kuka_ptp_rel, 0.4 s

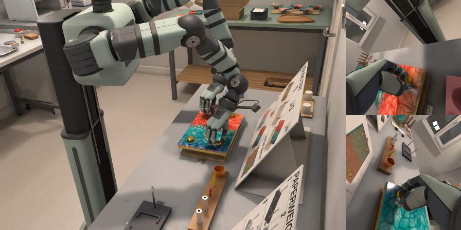R joints 102 -16 31 70 72 -51 111, 436 -118 65, 0 -1 -100, -67 -74 0, 16, tips 14 26 104, 18 55 105, 3 55 105, -10 50 102. L joints 115 6 10 101 -20 -38 -123, 383 97 65, 1 -2 -100, 68 73 -1, 16, tips 12 -25 104, 18 -55 105, 3 -51 105, -11 -49 103. Torso joints 774. Base. Camera 498 -1035 700, -19 85 -49, 98 18 -7

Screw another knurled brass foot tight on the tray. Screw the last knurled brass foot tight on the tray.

R: PTP_REL {A1 -3.69, A2 10.94, A3 5.86, A4 -7.00, A5 -2.50, A6 -10.43, A7 27.87}
R: GRIP(1.3)
L: PTP_REL {A1 -0.88, A2 -17.53, A3 -6.43, A4 -9.45, A5 -3.05, A6 -16.49, A7 -23.47}
L: GRIP(0.3)
L: SET_thumb({thumb_x 1.0, thumb_y -1.0, thumb_z -0.5})
